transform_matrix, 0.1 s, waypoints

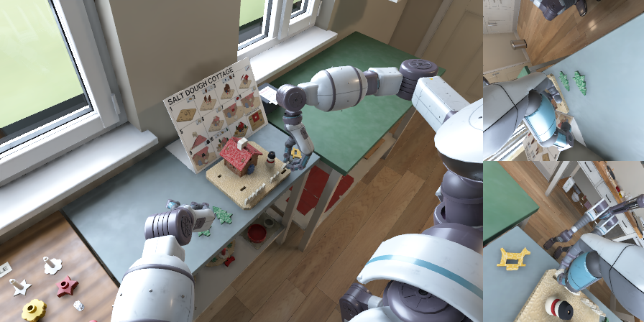R 585 -172 67, 19 25 -95, -98 -5 -20, 2, tips 23 49 152, 30 72 153, 6 70 151. L 666 241 119, 82 -30 -48, 53 70 47, 33, tips 23 -21 138, 24 -95 140, 9 -55 93. Base. Camera 226 533 926, 42 -50 -75, -72 -69 6
right matrix: 0.095 -0.978 0.187 0.585 -0.968 -0.047 0.245 -0.172 -0.231 -0.204 -0.951 0.067; gripper: 0.002; thumb: 0.023 0.049 0.152; index: 0.030 0.072 0.153; middle: 0.006 0.070 0.151
left matrix: -0.193 0.533 0.824 0.666 0.645 0.702 -0.303 0.241 -0.740 0.472 -0.479 0.119; gripper: 0.033; thumb: 0.023 -0.021 0.138; index: 0.024 -0.095 0.140; middle: 0.009 -0.055 0.093
base: 0.000 0.000 0.000

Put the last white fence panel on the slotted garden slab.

right matrix: 0.110 -0.978 0.175 0.588 -0.969 -0.066 0.239 -0.167 -0.223 -0.196 -0.955 0.054; gripper: 0.000; thumb: 0.024 0.067 0.145; index: 0.029 0.059 0.148; middle: 0.006 0.062 0.147
left matrix: -0.193 0.533 0.824 0.666 0.645 0.702 -0.303 0.241 -0.740 0.472 -0.479 0.118; gripper: 0.032; thumb: 0.024 -0.021 0.138; index: 0.024 -0.095 0.139
base: -0.001 0.000 0.000
